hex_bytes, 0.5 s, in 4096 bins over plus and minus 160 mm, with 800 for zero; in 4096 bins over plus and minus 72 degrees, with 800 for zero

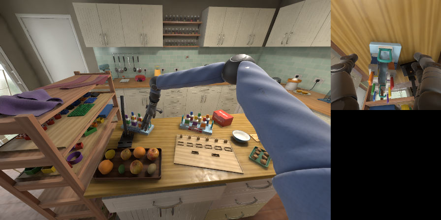R -134 539 742, -24 97 9, -35 1 -94, 150, tips 0 -87 176, 15 85 178, -15 85 178. Base. Head -5 30. Camera 641, 0 50 87, 100 0 0

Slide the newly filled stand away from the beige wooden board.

7B87F53A9800800800048800800800800800800800800800800800800800800
